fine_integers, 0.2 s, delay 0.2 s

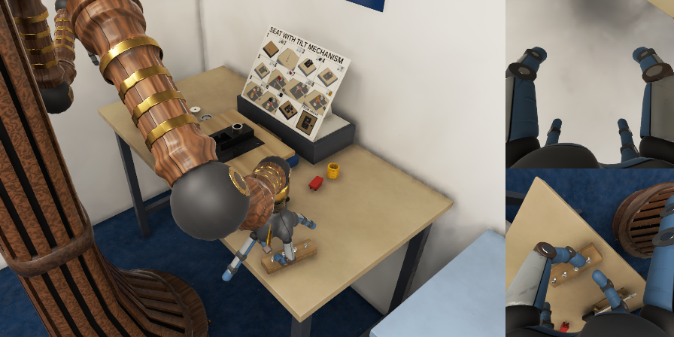R 347 -420 853, 0 1 -100, 2 100 1, 24, tips 0 -24 163, 146 0 157, 0 20 163, -146 0 157. L 362 772 1089, 35 66 -67, -17 -65 -74, 195, tips 0 110 179, 110 0 179, 0 -110 179, -110 0 179. Base. Camera -158 -1012 1772, 47 62 -62, 79 -61 -2
34706,-41952,85312,332,31393,118,2439,0,-2357,16342,14628,-37,15737,-24,2042,16303,-14560,2,15735,36192,77151,108881,-22894,3853,-3302,19540,0,10976,17883,10982,0,17879,0,-10983,17879,-10983,1,17879,0,0,0

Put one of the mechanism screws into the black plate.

34722,-41964,84856,304,31334,53,2112,0,-2022,16299,14565,-37,15690,-24,2093,16274,-14603,2,15815,36201,77193,108858,-22891,3850,-3304,19540,0,10979,17881,10987,0,17877,0,-10987,17877,-10987,1,17877,8,-2,2
